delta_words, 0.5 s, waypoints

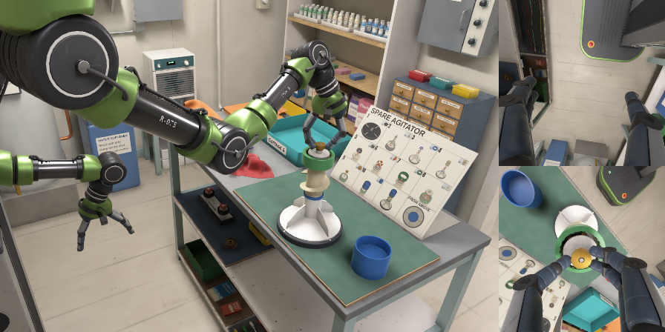R 209 485 973, -8 100 0, -99 -8 14, 26, tips 0 -24 145, 12 19 146, -12 18 146. L -408 802 934, 9 99 5, -86 10 -50, 126, tips 0 75 145, 12 -74 147, -12 -74 147. Base. Camera 1645, 2 50 87, 100 -3 0

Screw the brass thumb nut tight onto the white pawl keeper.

R right 2 ccw 16 tipright 1 close 19t500509498i500492498m500493498 L right 0
